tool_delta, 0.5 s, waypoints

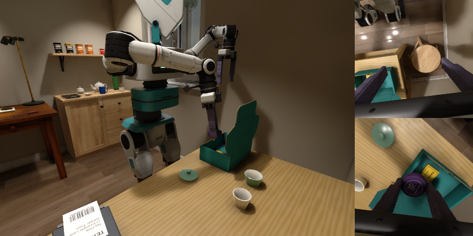R 153 272 638, 19 98 -6, 28 0 96, 56. L 281 102 1002, 0 100 0, 70 0 72, 128. Base. Camera 426, 0 32 95, 100 0 0

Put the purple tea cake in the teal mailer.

R439610558495499476490 L500500500500500500500 B500500500
